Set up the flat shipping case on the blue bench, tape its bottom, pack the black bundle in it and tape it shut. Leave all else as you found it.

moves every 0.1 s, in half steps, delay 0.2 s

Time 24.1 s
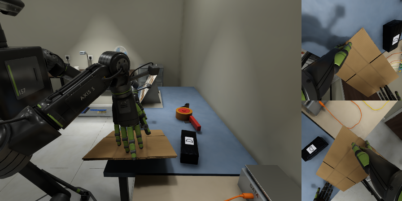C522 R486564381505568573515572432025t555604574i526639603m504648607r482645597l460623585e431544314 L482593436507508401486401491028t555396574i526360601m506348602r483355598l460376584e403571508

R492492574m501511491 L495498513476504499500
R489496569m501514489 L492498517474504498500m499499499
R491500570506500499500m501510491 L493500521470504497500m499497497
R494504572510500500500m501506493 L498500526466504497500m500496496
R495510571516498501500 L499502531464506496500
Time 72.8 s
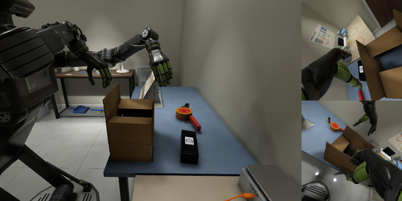C522 R443543417494600505600505505040t515519624i521574625m504574625r487575622l472577609e431503337 L512543422529596498492505600096t515512623i521398625m504394625r488393622l472398603e438524481

hold
hold
L496498501
hold
R498498502
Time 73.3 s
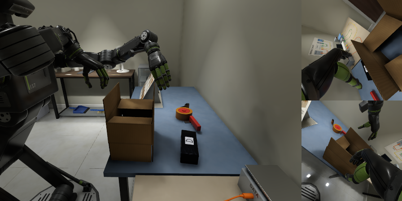C522 R441544417500600500599500513040t515519624i521574625m504574625r487575622l472577609e431502338 L513544420541591498505500600096t515512623i521398625m504394625r488393622l472398603e438525480

hold
hold
R497500503 L498498502
L497498503
hold
R498498502
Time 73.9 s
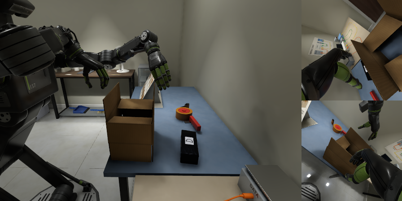C522 R441545417500600501599500512040t515519624i521574625m504574625r487575622l472577609e432502339 L513544421540591498505500600096t515512623i521398625m504394625r488393622l472398603e438525481

hold
hold
R504542501 L494542509500498500500e497524522
R514578503500498500500 L488578518500496500500e493552541
R534556502 L470560526501496504500e490552547
R556510496500498500500 L447510525500498508500
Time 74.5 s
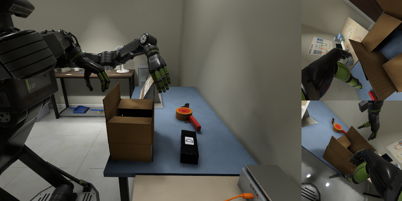C522 R442553418500600500599500513040t515519624i521574625m504574625r487575622l472577609e433508338 L512553422540591499504500600096t515512623i521398625m504394625r488393622l472398603e437530486

R565498492 L434496518502500521500
R566506488 L432506510501502531500i502496499
R564520488m500505500e497516487 L439522497502502537500i503495498
R558536486 L448538486502502539500i504494498
R544548487m499509501 L459552474502502535500i504495499
